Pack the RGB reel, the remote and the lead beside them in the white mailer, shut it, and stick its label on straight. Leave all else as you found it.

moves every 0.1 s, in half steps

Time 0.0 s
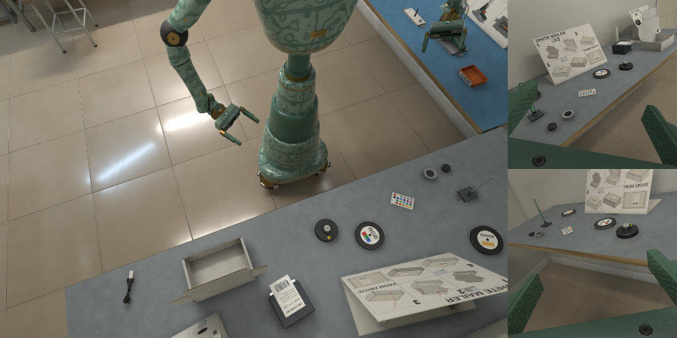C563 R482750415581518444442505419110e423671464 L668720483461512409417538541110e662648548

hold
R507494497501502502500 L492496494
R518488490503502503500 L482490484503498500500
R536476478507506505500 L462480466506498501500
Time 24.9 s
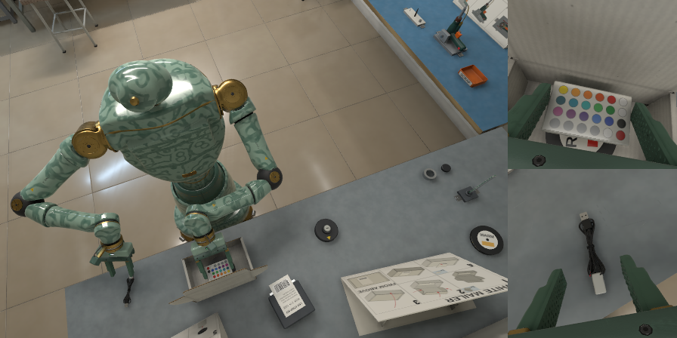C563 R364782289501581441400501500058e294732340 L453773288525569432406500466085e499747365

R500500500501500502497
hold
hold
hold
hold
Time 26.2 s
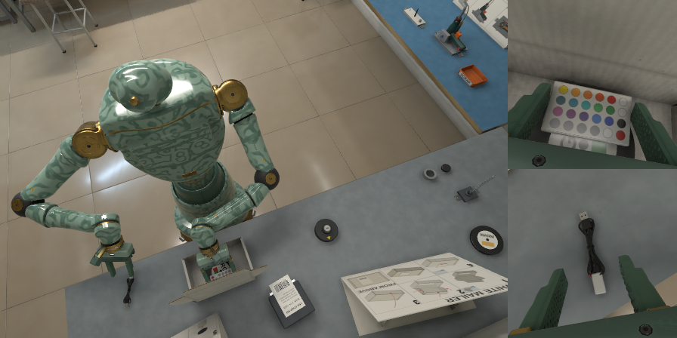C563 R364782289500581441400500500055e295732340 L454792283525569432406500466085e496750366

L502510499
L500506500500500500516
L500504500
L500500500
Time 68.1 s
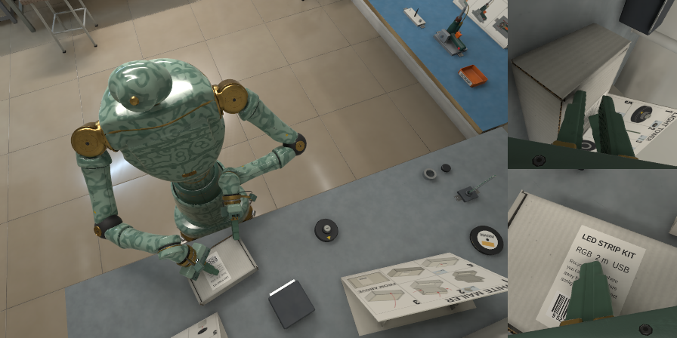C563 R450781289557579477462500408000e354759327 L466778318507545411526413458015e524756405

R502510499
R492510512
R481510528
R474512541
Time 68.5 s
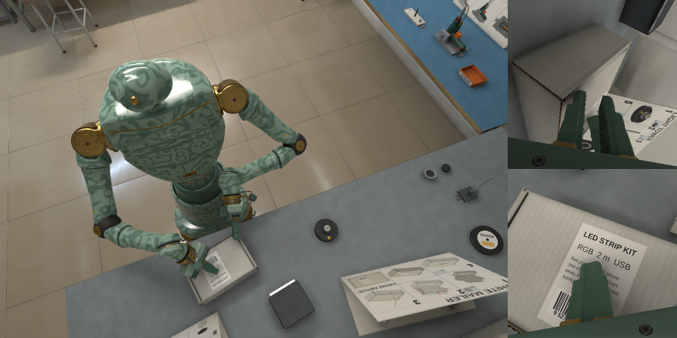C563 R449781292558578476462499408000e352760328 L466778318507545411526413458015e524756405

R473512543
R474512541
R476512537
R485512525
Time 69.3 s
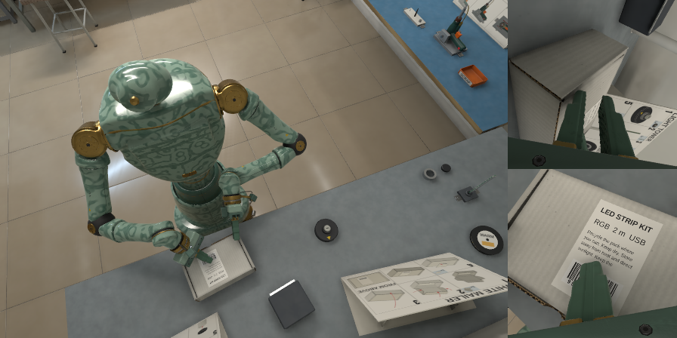C563 R444781300558578475461499408000e345762331 L466778318507545411526413458015e524756405

R495482504503500503511e505496493 L504474502503500500517
R492452494501502502500e506484482 L521452506
R487428484500504500531e503470472 L543442512500500500530
R476418468500506500500e492458465 L572448516
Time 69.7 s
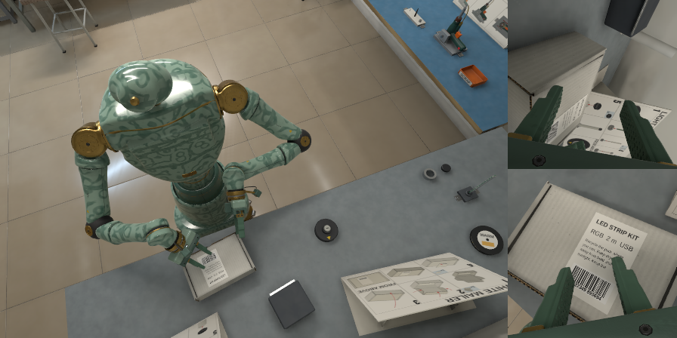C563 R441771298557578475460499408043e346759327 L473768319507546411526413458062e528752406

R466420455500510497532e485456466 L590462519500500500528
R461422449500512497500e481456467 L595470521
R461424449499512498529e482456468 L586474520500500500510
R462428451499510498500e483456473 L567480515
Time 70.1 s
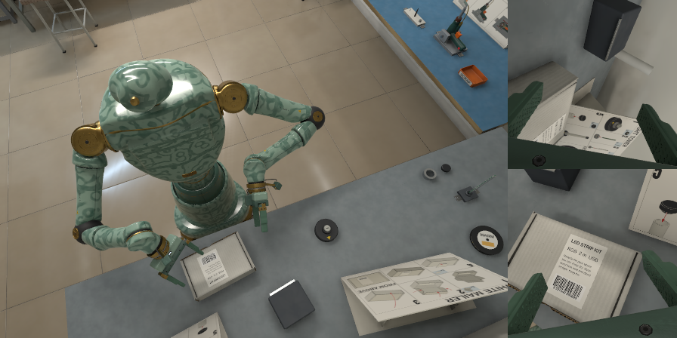C563 R433754288556577470453500412101e342750320 L491762323507546411526413457100e540735419

R466434455499510498509e484458477 L544486510
R473450467499508498500e489468483 L521492504
R484468480e494480489 L507498502
R491484489500502500500
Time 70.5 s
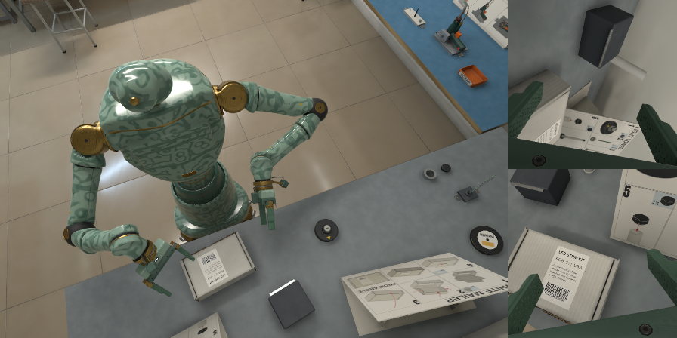C563 R428745282555577467449500414110e340743317 L495761324507546411526413457100e542730424

hold
hold
hold
hold
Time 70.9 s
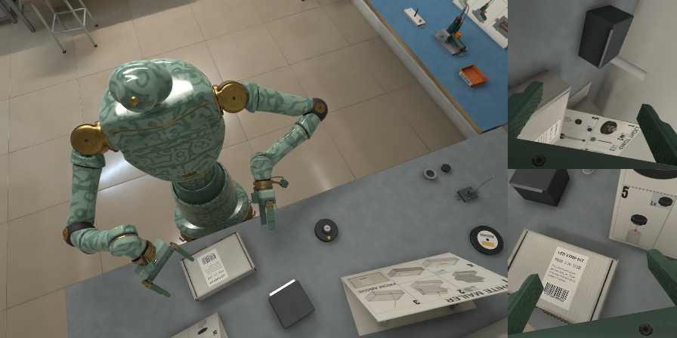C563 R428745281555577467448500414110e339743317 L495761324507546411526413457100e542730424

hold
hold
hold
hold
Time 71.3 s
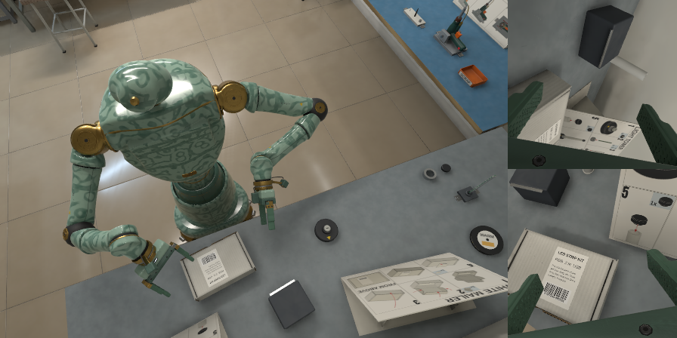C563 R428745282555577467448500414110e339743317 L495761324507546411526413457100e542730424

done
